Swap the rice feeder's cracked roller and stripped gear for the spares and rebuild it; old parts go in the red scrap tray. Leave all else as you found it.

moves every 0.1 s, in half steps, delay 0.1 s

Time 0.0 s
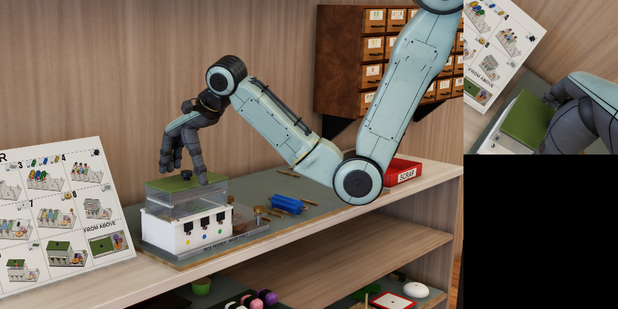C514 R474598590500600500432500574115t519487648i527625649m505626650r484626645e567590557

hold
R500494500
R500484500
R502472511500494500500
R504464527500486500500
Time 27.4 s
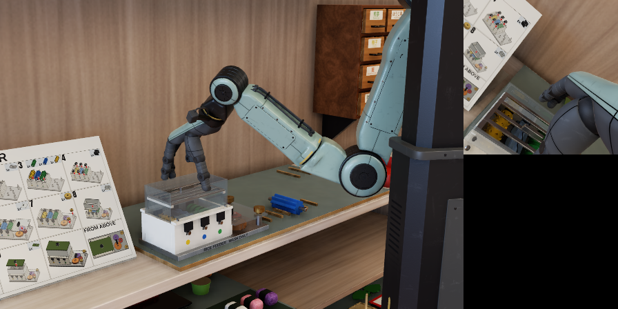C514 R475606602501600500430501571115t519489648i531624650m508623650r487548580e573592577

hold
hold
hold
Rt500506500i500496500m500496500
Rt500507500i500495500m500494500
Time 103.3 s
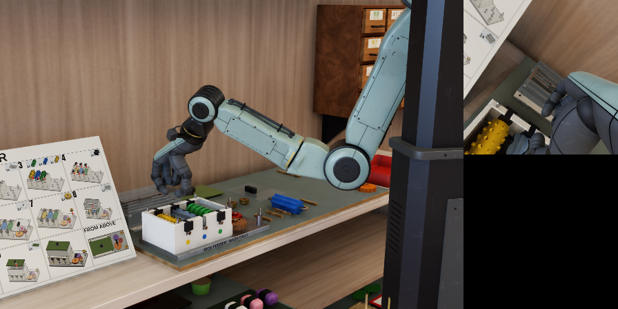C514 R466620613506600494431509572018t523531629i523582631m508552590r487548580e565590581

R500520500
R502530501
R500532500
R500522500
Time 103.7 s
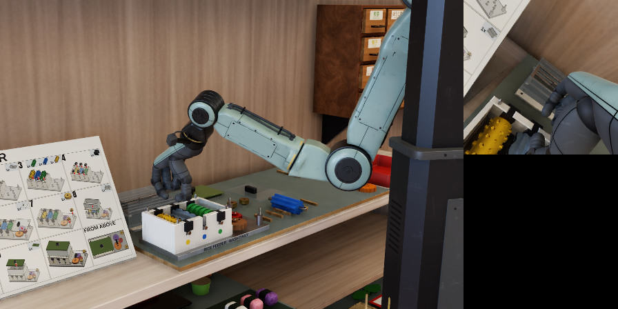C514 R466623613507600494431509572018t523531629i523582631m508552590r487548580e567590581

R500512500
hold
hold
Rt499501500i500498500
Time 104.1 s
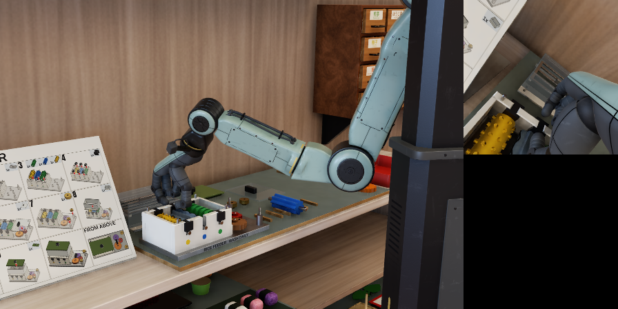C514 R466627613506600494431509572018t523531629i523582631m508552590r487548580e568591581

Rt500504500i501495500
Ri501495500
Rt500504500i501495500
Ri501495500
Rt500502500i500495500
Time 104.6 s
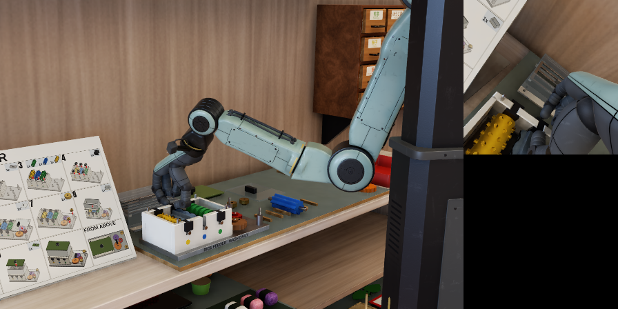C514 R466627613506600494431509572011t522534629i524577631m508552590r487548580e568591581

Rt500502500i500495500
Rt500503500i500495500
Rt500500499i500498499m500500499
Rt501502498i501497497m500500496r500500497
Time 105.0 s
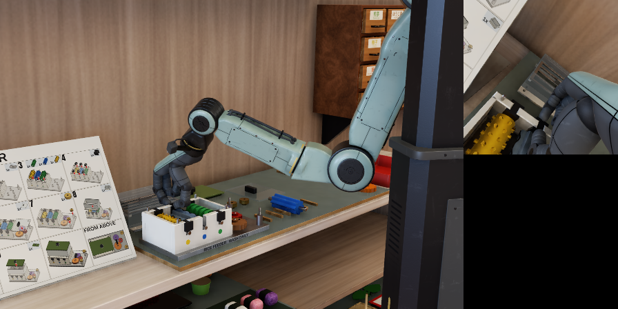C514 R466627613506600494431509572007t522536629i524572632m508552590r487548580e568591581

Rt501503498r500500496
Rt500505498i501496498m500500496
Rt500504499m500500496r500500496
Rm500500496
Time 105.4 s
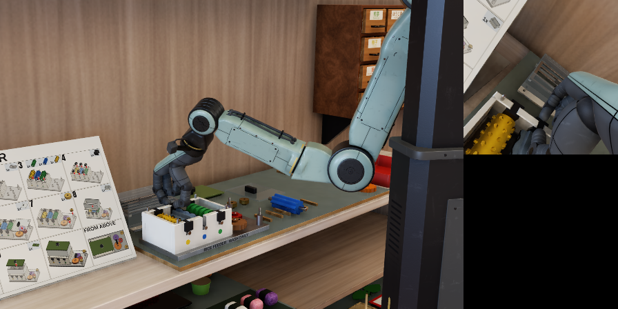C514 R466627613506600494431509572006t523537628i524572630m508553585r487548576e568591581

Rm500500496r500500497
R500500500m500500496r500501497
R500490500
R500474500m500500497r500501497
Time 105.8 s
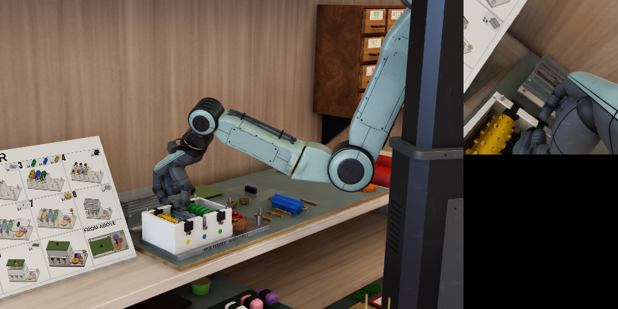C514 R466627613506600494431509572006t523537629i524572630m508553580r487549572e568591581

R500458500
R503448507i501495498m500501498r500501498
R514454536
R527468570t500505498m500501499r500502498
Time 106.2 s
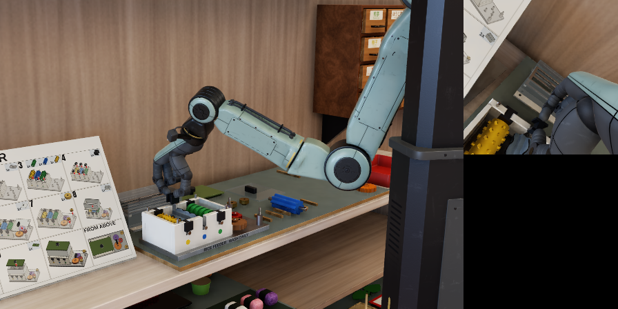C514 R466618613506600494431508572007t523537629i524572630m508553577r487550569e565590581

R536484591
R539496601
R541500602
R541500602
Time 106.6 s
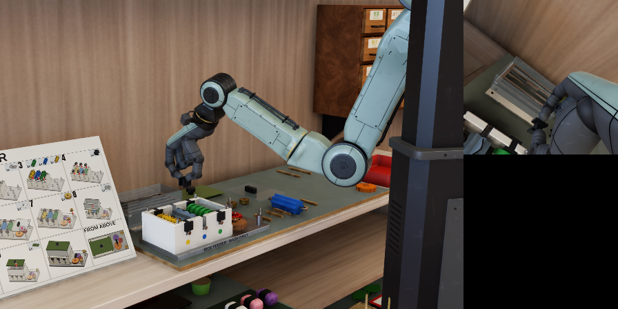C514 R475614635506600493431509572007t522537629i525572631m508554576r487552567e567590589

R541500602
R541504602
R537520597
R534540585503498500500
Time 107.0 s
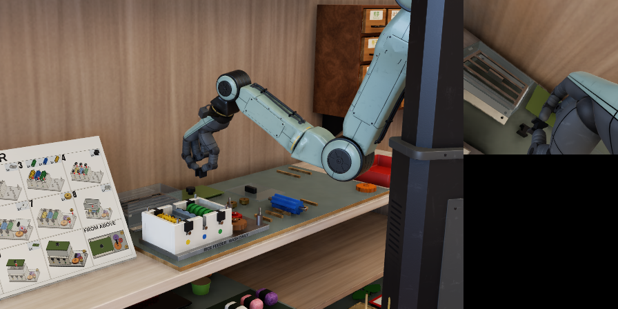C514 R483614655506600493431509571007t522537629i525572631m508554576r487552567e568589595

R521570554
R509592521502500501500
R504590505
R501572498
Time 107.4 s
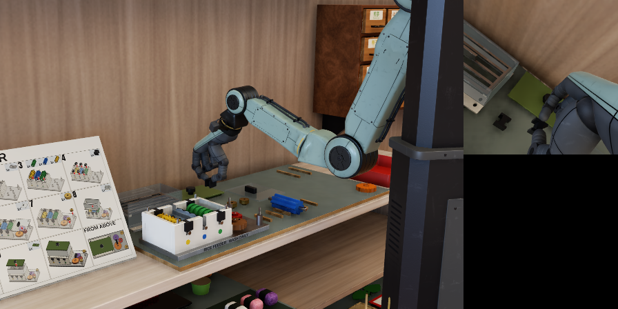C514 R487629667507600493430509571007t522537629i525572631m508554576r487552567e571589598

R500548497
R500530497t500503499i500496499
R500514497t500501500i500499500
Rt500499500i500501500
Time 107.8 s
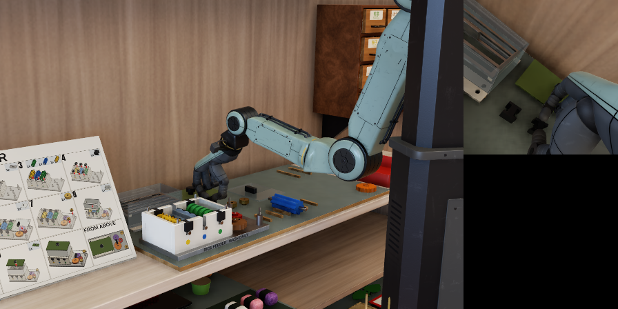C514 R488641668506600494430509571007t522536629i524571631m508554576r487552567e573590597

R500500500
Rt500499500i500502500
Rt500497500i499505500m500499504r500499504
Rt500494500i499508500m500498508r500497507
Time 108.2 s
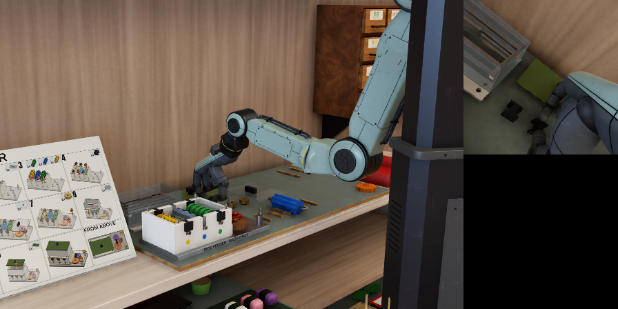C514 R488641667506600494430508571009t522536629i524573631m508554576r487552567e573590597

Rt500494500i499508499m500498509r500497508
Rt500497500i499505500m500500507r500498507
Rt500500499m500501505r500500505
Rt500501500
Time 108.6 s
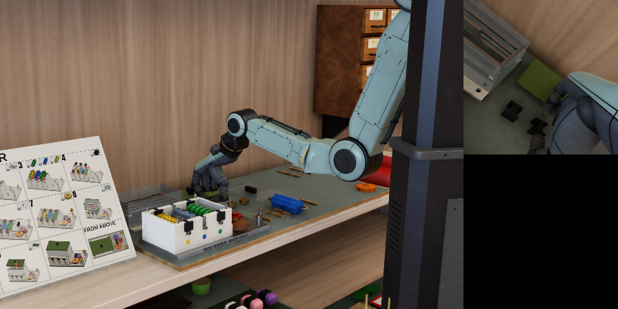C514 R488641668506600494430508571018t522529629i523582630m508552586r487548577e573590597

Rm500500502r500500502
hold
Rm500500501
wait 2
R500492500
R500484500
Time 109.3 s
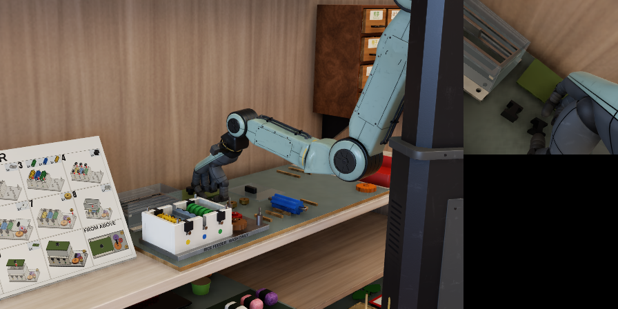C514 R488641667506600494430509571018t522530629i523582631m508553589r487548579e573590597

R500472500
R501464498
R500468500
R500480500
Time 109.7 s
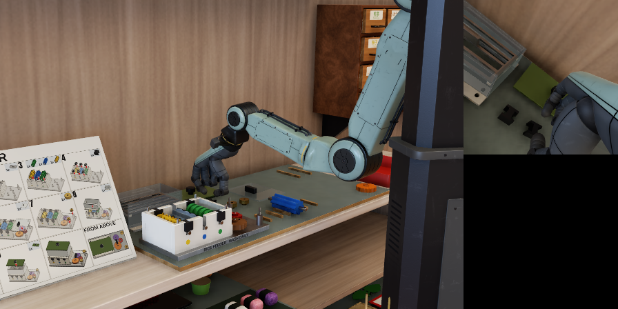C514 R488635667506600494430508571018t522530629i523582631m508553589r487548579e573590597

R500490500
hold
hold
Ri500501500
Rt500495506i499510504m499501506r500500501
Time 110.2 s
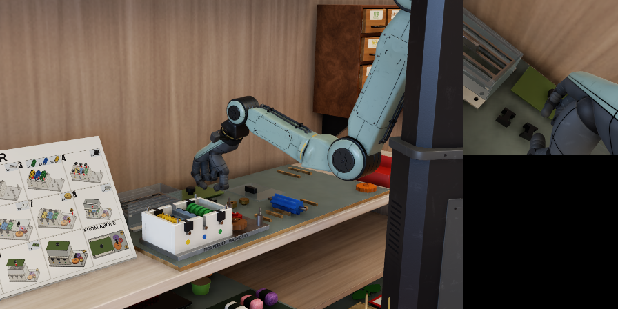C514 R488632667506600494430508571018t522530629i523582631m508553589r487548579e572589597

Rt500474516i499533507m498515527r499501515
Rt499450512i502556501m497556544r497529547
Rt496440495i505554494m498586533r495582550
Rt495454483i505537488m499584507r497601523
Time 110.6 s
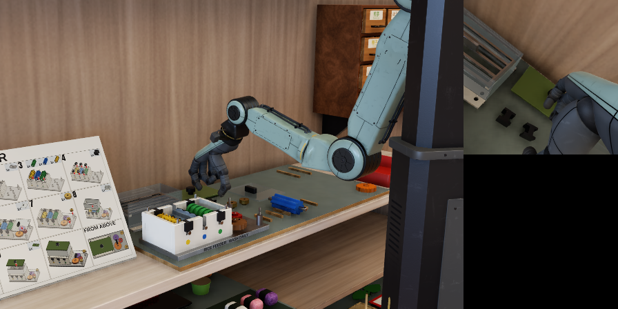C514 R488633667506600494430508571071t522504644i522617638m506570620r485551601e572589597

Rt498476484i503518491r500574495
Rt501492492m500520492r502527491
Rt502497496r501511494
hold
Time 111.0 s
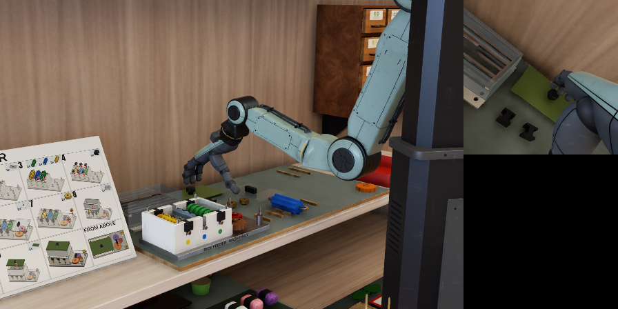C514 R488632667506600494430508571115t518458628i527655626m505654628r483651626e572589597

hold
R500492500
R500478500
R498454499
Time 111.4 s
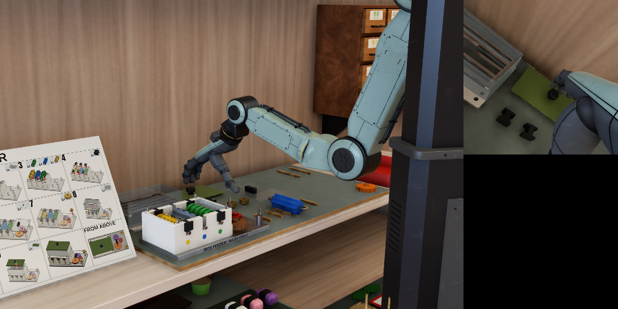C514 R488631667506600494430508571115t519456626i527655626m505655627r483657623e572589597

R500430497r500499501
R494422477t500504503i500496504m500496504r500495504
R489428443502498501500t500507507i500493507m500493507r500492507
R484452415502496501500t500510510i500490510m500490510r500490509
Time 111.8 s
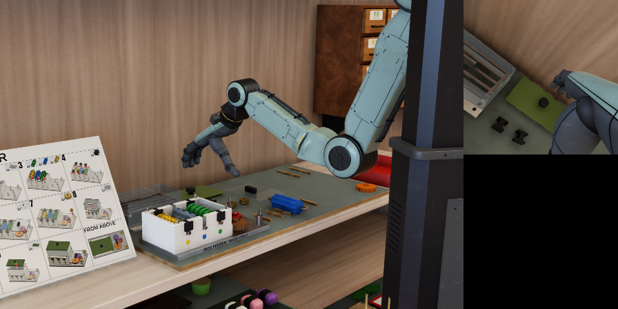C514 R487618665506600495430508571115t519457626i527654627m505655628r483655624e570589598

R479480397502496501500t500511509i500490509r500490509
R478496389502496504500t500504503i500497502m500498501
R479502387502496504500t500497498i501498501m500498501r500499500
R479502390500496503500t500499500i501498502m500496503r500499500
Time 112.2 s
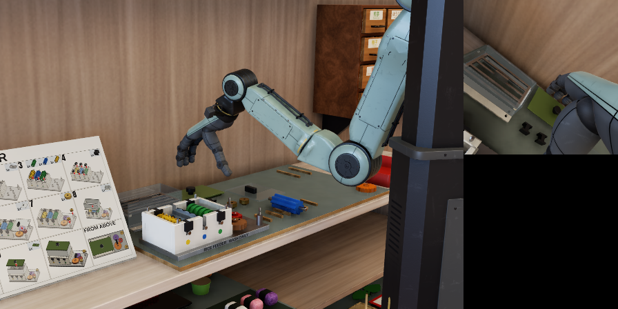C514 R483612644503600498428504569115t519469637i527643637m505645637r484643635e573591589

R478502392500494503500t500502501
R476502391500494503500t500504502
R478502389500496503500t500503501r500500501
R481508399502496504500i500498501m500499500
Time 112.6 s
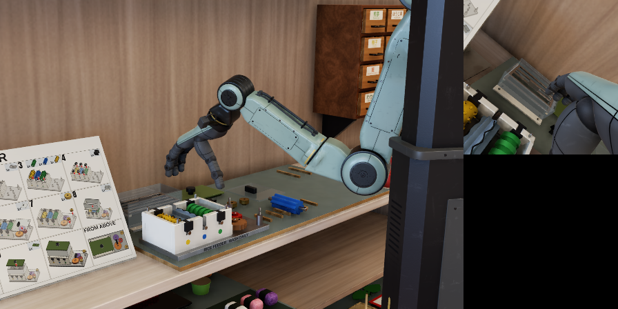C514 R478612620501600500426501567115t520469637i528642639m505642640r484642635e576593581

R485518414i499500500m500500499
R490528442500496500500
R493530475i500501499m500501500
R498522496
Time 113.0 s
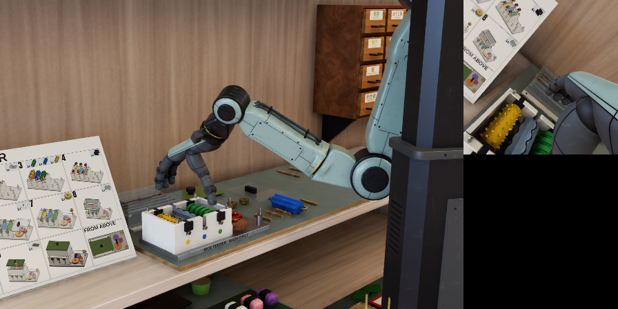C514 R474617601499600502424498565115t520471638i527641639m505641639r484643635e579594576

R500508500
R500500500499500502500
hold
hold
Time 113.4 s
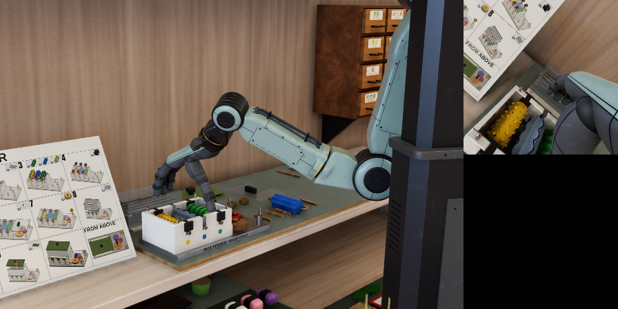C514 R474618601499600501424498565115t520471638i527642638m505642640r484643635e580594576

R500508500
R502518501
R502528501
R500536500
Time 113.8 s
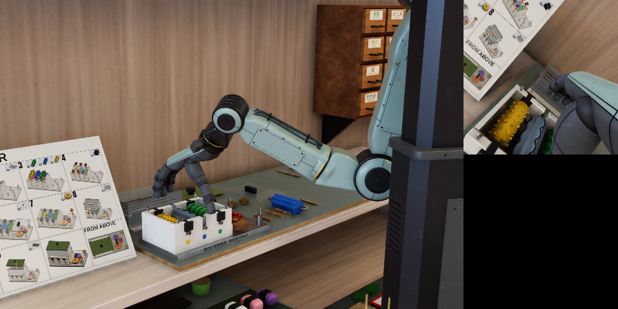C514 R474621601499600501424498565115t520471638i527642638m505642640r484643635e581594576

R500540500
R500540500
R500530500
R500518500
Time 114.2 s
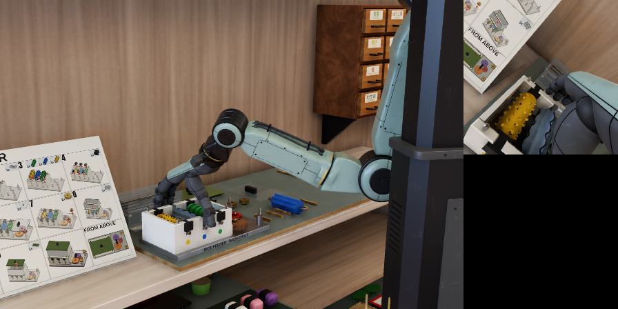C514 R474630601499600501424499565115t520471638i527642638m505642640r484643635e583595576

R500510500
hold
hold
Ri500498502m500497502r500497502
